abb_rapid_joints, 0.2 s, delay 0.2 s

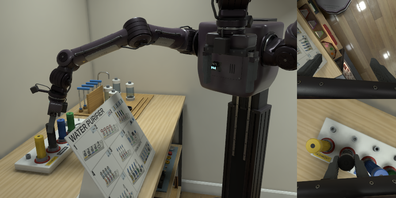R joints 104 -3 127 60 48 19 50, 666 -436 909, 28 -13 -95, -45 -90 0, 32. L joints 158 29 -139 99 -78 53 140, 462 222 1178, 0 0 -100, 0 100 0, 110. Torso joints 709. Base. Camera 1057 584 1363, -64 -70 -32, -74 68 -2
T_ROB_R: MoveAbsJ [104.4,-2.5,127.5,60.3,48.1,19.0,49.9], vmax, fine, tool0;
T_ROB_R: g_MoveTo 31.9;
T_ROB_L: MoveAbsJ [157.9,29.0,-139.2,99.3,-78.0,53.1,140.0], vmax, fine, tool0;
T_ROB_L: g_MoveTo 110.0;
Set_torso [708.7];
Set_base [0.0,0.0,0.0];

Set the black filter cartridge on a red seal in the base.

T_ROB_R: MoveAbsJ [103.1,-2.3,127.8,59.8,47.4,18.3,49.9], vmax, fine, tool0;
T_ROB_R: g_MoveTo 0.3;
Set_base [0.1,0.0,0.0];
